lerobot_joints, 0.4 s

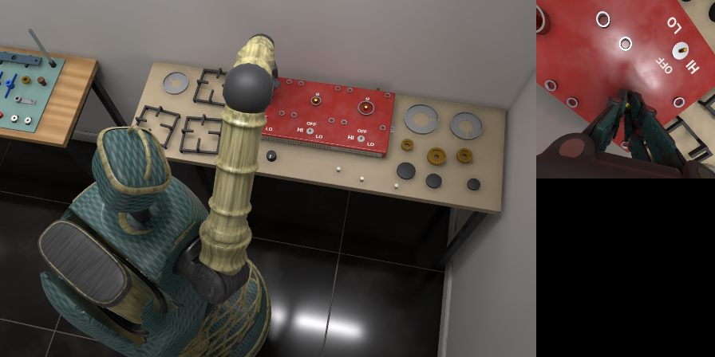R joints 145 -10 31 102 -14 -44 166, 663 116 901, 0 0 -100, -82 57 0, 8. Torso joints 508. Base. Camera -60 -636 2482, 27 31 -91, 63 -77 -8
{"j1.pos": 145.0, "j2.pos": -10.0, "j3.pos": 30.7, "j4.pos": 102.0, "j5.pos": -14.3, "j6.pos": -44.0, "j7.pos": 165.8, "grip.pos": 7, "t1.pos": 507.7, "forward.pos": 0.0, "left.pos": 0.0, "turn_left.pos": 0.0}

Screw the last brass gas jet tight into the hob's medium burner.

{"j1.pos": 146.6, "j2.pos": -12.5, "j3.pos": 28.6, "j4.pos": 102.0, "j5.pos": -9.0, "j6.pos": -43.6, "j7.pos": 168.8, "grip.pos": 7, "t1.pos": 507.7, "forward.pos": 0.0, "left.pos": 0.0, "turn_left.pos": 0.0}
